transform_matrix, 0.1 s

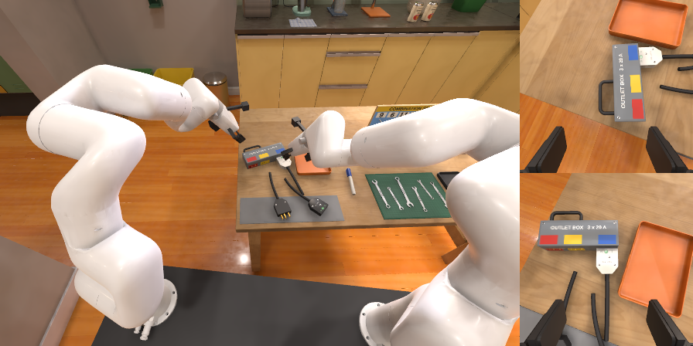R 576 -74 155, 43 23 -87, 46 -89 -1, 89. L 667 169 162, 29 -43 -85, -89 -45 -7, 89. Camera -26 8 761, 63 6 -78, 10 -100 0
right matrix: 0.779 0.456 0.431 0.576 0.395 -0.890 0.228 -0.074 0.488 -0.008 -0.873 0.155; gripper: 0.089
left matrix: 0.349 -0.892 0.286 0.667 -0.782 -0.446 -0.435 0.169 0.516 -0.072 -0.854 0.162; gripper: 0.089

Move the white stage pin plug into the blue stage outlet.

done
